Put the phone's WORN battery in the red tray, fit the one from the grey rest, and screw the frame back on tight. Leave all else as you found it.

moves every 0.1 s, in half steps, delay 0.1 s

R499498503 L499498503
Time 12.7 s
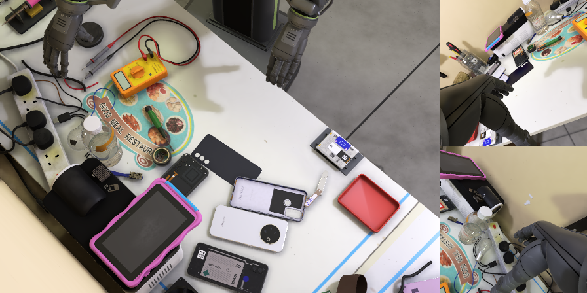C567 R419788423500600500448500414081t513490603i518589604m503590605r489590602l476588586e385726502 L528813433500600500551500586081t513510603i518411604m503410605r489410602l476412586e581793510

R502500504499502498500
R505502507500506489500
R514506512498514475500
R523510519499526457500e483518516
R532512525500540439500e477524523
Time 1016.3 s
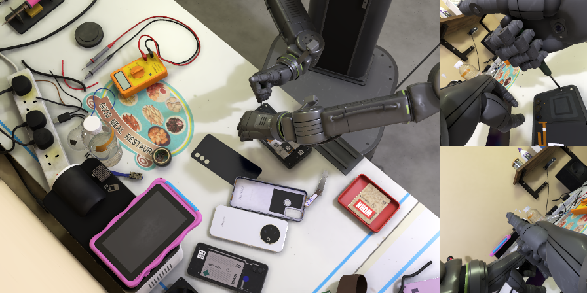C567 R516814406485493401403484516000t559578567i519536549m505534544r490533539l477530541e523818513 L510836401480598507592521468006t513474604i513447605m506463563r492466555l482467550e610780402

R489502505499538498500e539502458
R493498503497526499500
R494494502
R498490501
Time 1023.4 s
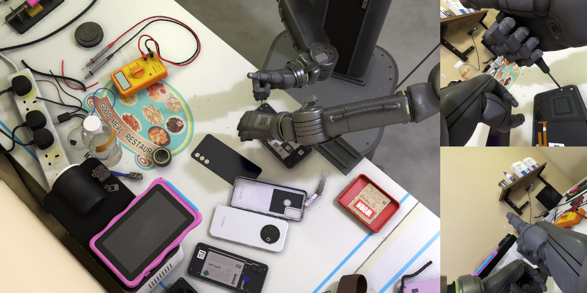C567 R514812406464493407408485537000t559578567i519536549m505534543r490533539l477530541e527818507 L510836401480598507592521468006t513474604i513447605m506463563r492466555l482467550e610780402

hold
R513498501500458500500e459498543
R529496501500416500500e410492579
R541496509498384501500
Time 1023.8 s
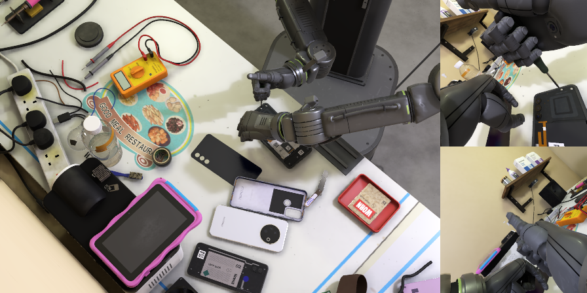C567 R516812405483493402403484518000t559578567i519536549m505534543r490533539l477530541e521818513 L511836401480598507592521468006t513474604i513447605m506463563r492466555l482467550e610780402

R545496518498374501500
R543498525498370501500
R540498529500368500500
R534500535501368502500
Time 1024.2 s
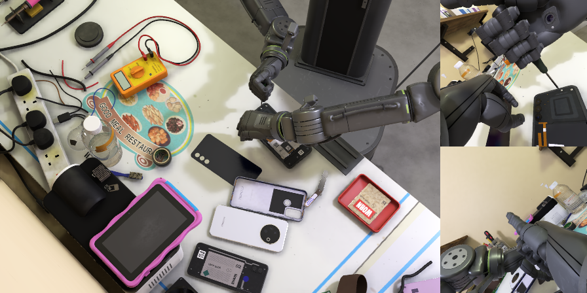C567 R526811408555490417417484447000t559578567i519536549m505534543r490533539l477530541e488809521 L510836401480598507592521468006t513474604i513447605m506463563r492466555l482467550e610780402

R523504540503368503500
R510506544503370503500
R498508546504370505500
R490508548504370505500
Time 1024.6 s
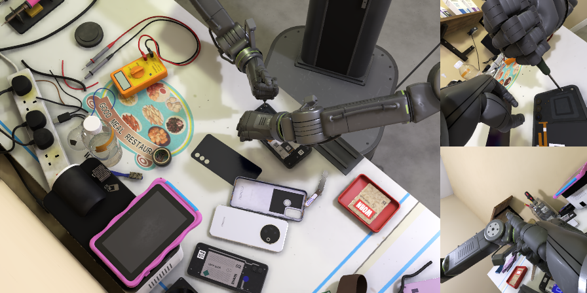C567 R531811416597490477475482405000t559578567i519536549m505534543r490533539l477530541e458787501 L510836401480598507592521468006t513474604i513447605m506463563r492466555l482467550e610780402

R485510547505374507500
R487510536505408507500
R491508521503448507500
R498506510
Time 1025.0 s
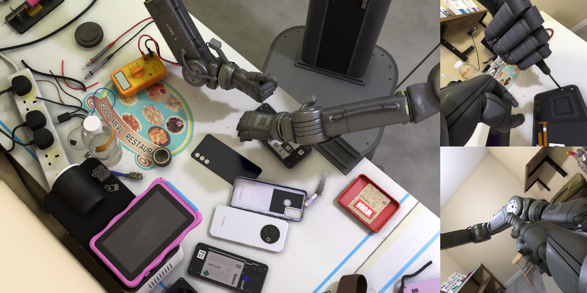C567 R529813424594492532531484406000t559578567i519536549m505534543r490533539l477530541e454777484 L510836401480598507592521468006t513474604i513447605m506463563r492466555l482467550e610780402

hold
R503504501
R503504501
hold
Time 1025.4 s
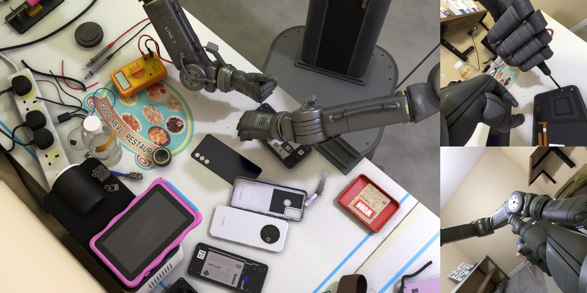C567 R529813425593493535533485407000t559578567i519536549m505534543r490533539l477530541e455777483 L510836401480598507592521468006t513474604i513447605m506463563r492466555l482467550e610780402

hold
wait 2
R502502499
R502506499
R501506497502508499500
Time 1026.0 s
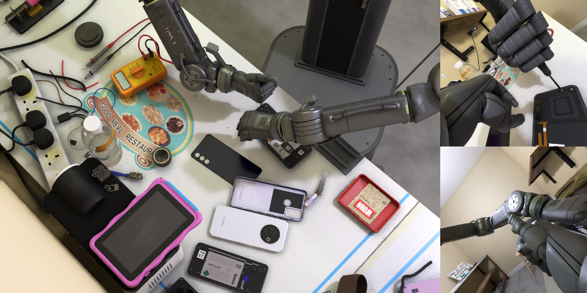C567 R529814425593493535534484407000t559578567i519536549m505534543r490533539l477530541e455777483 L510836401480598507592521468006t513474604i513447605m506463563r492466555l482467550e610780402

R503504497501518497500
R505504491501532497500
R506504489501540497500
R505504487501544497500
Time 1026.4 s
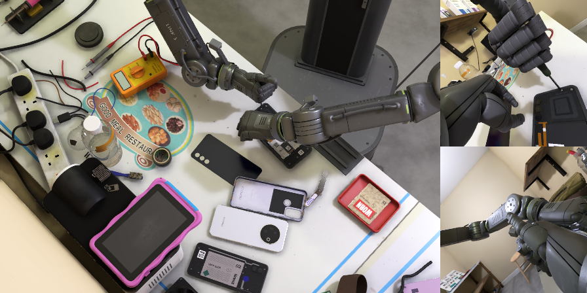C567 R530814423598494521519484403000t559578567i519536549m505534544r490533539l477530541e454779487 L510836401480598507592521468006t513474604i513447605m506463563r492466555l482467550e610780402

R505504487501546497500
R505504485501548497500
R503504486501548497500
R501504487501548497500
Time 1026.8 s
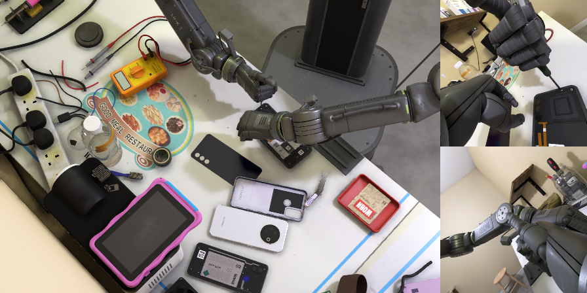C567 R530814419600494493493484402000t559578567i519536549m505534543r490533539l477530541e455783496 L510836401480598507592521468006t513474604i513447605m506463563r492466555l482467550e610780402

R500504485501548497500
R500504485501548497500e531544548
R498504486501548497500e538548549
R496504486499548498500
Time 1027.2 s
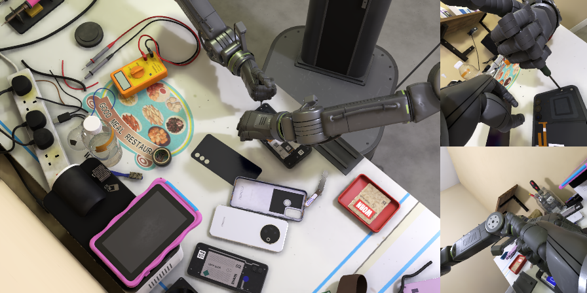C567 R530814416594494466466484407000t559578567i519536549m505534543r490533539l477530541e459789505 L510836401480598507592521468006t513474604i513447605m506463563r492466555l482467550e610780402

R496504486498550496500
R494502485498554496500
R491502484498558496500
R489504485499562498500
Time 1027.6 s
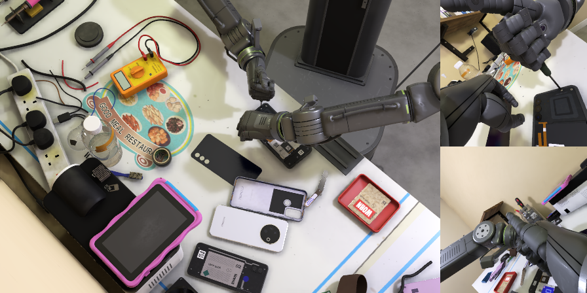C567 R528814412580493440440484422000t559578567i519536549m505534543r490533539l477530541e471800515 L510836401480598507592521468006t513474604i513447605m506463563r492466555l482467550e610780402

R487504484501564497500
R485504485501566497500
R484504487499566498500
R483504490499566498500
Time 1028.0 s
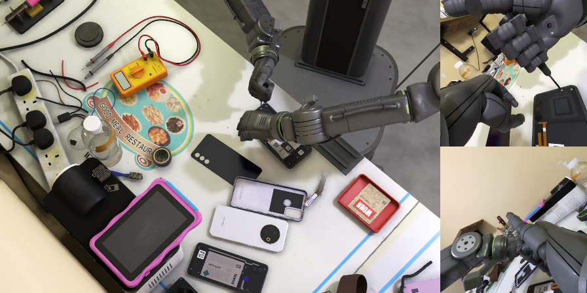C567 R525814408552493415415484449000t559578567i519536549m505534543r490533539l477530541e491810523 L510836401480598507592521468006t513474604i513447605m506463563r492466555l482467550e610780402

R481504491499566498500
R481504491499566498500e612530483
R480504493499566498500e595524467
R479504496499566498500e578520454
